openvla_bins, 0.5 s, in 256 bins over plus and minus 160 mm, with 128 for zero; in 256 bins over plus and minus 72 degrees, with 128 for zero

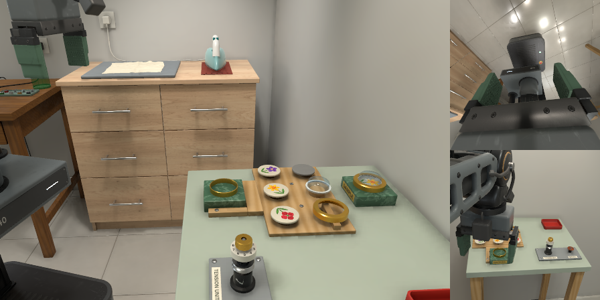R -281 -145 554, 0 91 42, -25 41 -88, 94. Base. Camera 356, 0 -91 -42

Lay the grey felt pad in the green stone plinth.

128 128 128 128 128 128 255 147 128 128
